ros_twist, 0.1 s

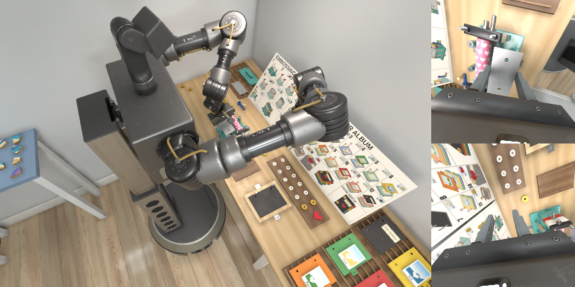R 571 -157 211, -1 0 -100, -99 12 1, 40. L 345 58 134, 25 0 -97, -97 -1 -25, 53. Base. Camera 34 -554 1027, 21 50 -84, 90 -43 -4

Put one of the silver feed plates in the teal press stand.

right_twist: {linear: {x: 0.000, y: 0.000, z: 0.000}, angular: {x: 0.00, y: 0.00, z: 0.00}}
right_gripper: {position: 0.040}
left_twist: {linear: {x: 0.000, y: 0.000, z: 0.000}, angular: {x: 0.00, y: 0.00, z: 0.00}}
left_gripper: {position: 0.043}
cmd_vel: {linear: {x: 0.000, y: 0.000}, angular: {z: 0.00}}
